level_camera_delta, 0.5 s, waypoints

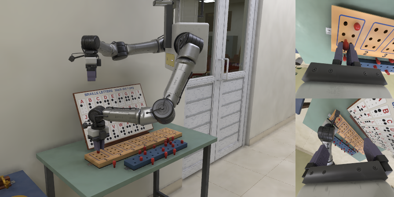R -285 184 1293, 0 100 0, -15 0 99, 94. L -243 525 1196, 0 100 0, 73 0 69, 14. Base. Camera 581, 0 22 98, 100 -1 0

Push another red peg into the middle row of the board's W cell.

R501500500500500500500 L493518499500500500486 B500500500
